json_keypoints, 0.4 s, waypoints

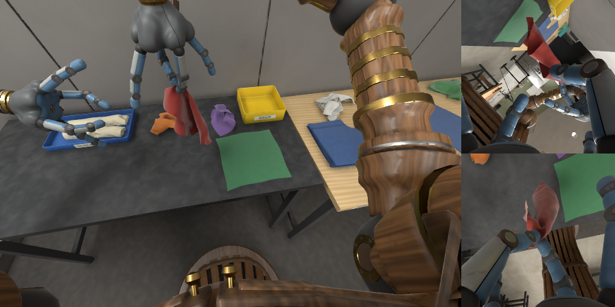R 561 58 364, -1 0 -100, -86 -51 1, 0, tips 0 -9 179, 116 0 177, -1 10 179, -119 0 176. L 566 295 293, 0 -94 -34, 100 0 0, 56, tips 0 38 179, 146 0 157, 0 -38 179, -146 0 158. Base. Head -10 54. Camera 108 -9 649, 58 -10 -81, -17 -99 0
{"right": {"points": [562.0, 58.5, 483.7, 570.0, 63.1, 363.6, 552.7, 53.0, 363.7], "thumb": [0.0, -8.8, 179.1], "index": [116.1, 0.2, 176.9], "middle": [-0.7, 10.3, 179.2], "ring": [-118.8, 0.3, 176.2]}, "left": {"points": [565.3, 407.5, 334.3, 603.6, 294.8, 293.3, 527.5, 294.6, 293.6], "thumb": [0.0, 37.9, 179.2], "index": [146.0, -0.1, 157.1], "middle": [-0.4, -37.9, 178.8], "ring": [-145.6, 0.1, 157.6]}, "base": [0.0, 0.0, 0.000], "head": [-0.172, 0.942]}

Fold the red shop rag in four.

{"right": {"points": [561.7, 58.6, 482.6, 569.7, 63.2, 362.6, 552.4, 53.1, 362.7], "thumb": [0.0, 3.4, 172.0], "index": [116.1, 0.2, 177.1], "middle": [0.1, -6.8, 169.1], "ring": [-118.5, 0.3, 176.4]}, "left": {"points": [565.5, 407.7, 335.9, 603.2, 295.4, 293.3, 526.9, 295.6, 293.4], "thumb": [0.0, 38.0, 179.2], "index": [145.6, -0.1, 157.0], "middle": [-0.4, -38.0, 178.7], "ring": [-146.3, 0.1, 157.4]}, "base": [0.0, -0.1, 0.000]}
